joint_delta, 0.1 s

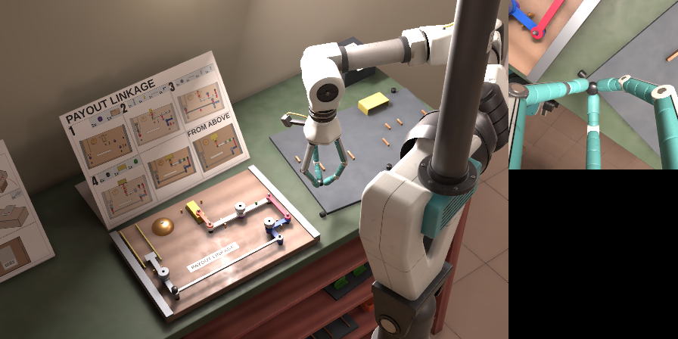R joints 57 65 -69 118 -106 88 -34, 384 -249 102, 0 0 -100, -10 -100 0, 10, tips 0 -13 199, 9 5 199, -9 5 199. Torso joints 470. Base. Camera -371 800 1395, 49 -53 -70, -76 -65 -4

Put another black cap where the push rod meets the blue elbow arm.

R514374487503469554608490t500506498i492495497m508496497 B500500500
